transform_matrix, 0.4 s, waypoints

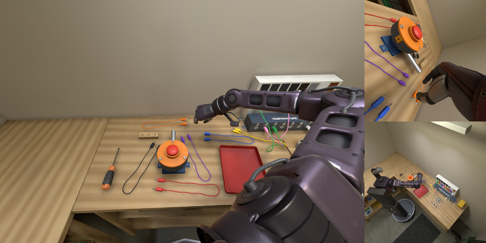R 436 -396 147, 35 -20 -92, 50 86 0, 13, tips 13 21 105, 13 57 105, 6 36 62, -8 33 55, -18 32 50. Base. Head -37 46. Camera 114 -52 632, 56 -42 -72, -60 -80 0
matrix: -0.792 0.502 0.348 0.436 0.461 0.865 -0.197 -0.396 -0.400 0.004 -0.916 0.147; gripper: 0.013; thumb: 0.013 0.021 0.105; index: 0.013 0.057 0.105; middle: 0.006 0.036 0.062; ring: -0.008 0.033 0.055; little: -0.018 0.032 0.050
base: 0.000 0.000 0.000
head: -0.644 0.803

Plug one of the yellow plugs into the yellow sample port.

matrix: -0.533 0.822 0.202 0.414 0.769 0.570 -0.291 -0.454 -0.355 0.000 -0.935 0.130; index: 0.012 0.057 0.105; little: -0.017 0.032 0.049
